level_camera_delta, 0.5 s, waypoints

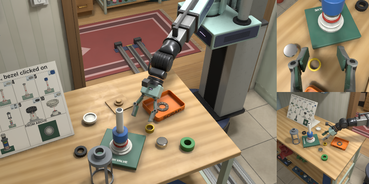R 25 939 924, -33 67 -67, -90 0 45, 59. Camera 1021, 1 66 75, 100 -1 0

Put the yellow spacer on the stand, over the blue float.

R546514537500496499500
